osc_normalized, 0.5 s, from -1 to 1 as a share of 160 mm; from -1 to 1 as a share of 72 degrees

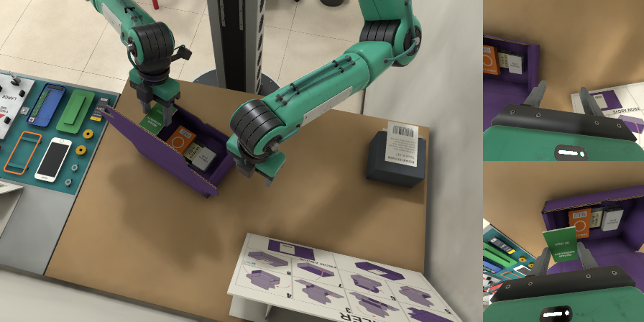R 434 -37 116, 28 -8 -96, 28 96 0, 55. L 524 242 149, 1 0 -100, 32 95 0, 69. Base. Camera 790 302 876, -36 -12 -93, -28 96 -2

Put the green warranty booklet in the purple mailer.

[0.101, 0.277, 0.003, 0.001, 0.005, -0.034, 0.04, 0.000, 0.004, -0.001, -0.002, 0.000, 0.000, -0.25, 0.000, 0.000, 0.000]
